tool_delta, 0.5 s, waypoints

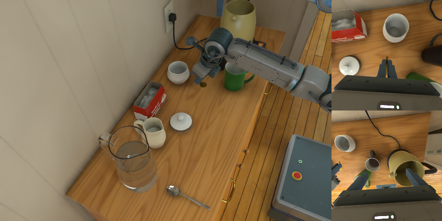R 177 556 941, 0 100 0, 46 0 89, 110. L 61 705 700, -25 94 23, 66 0 75, 5. Camera 1612, -7 78 62, 100 8 0

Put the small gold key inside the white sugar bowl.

R500500500500500500500 L611521530500500500495
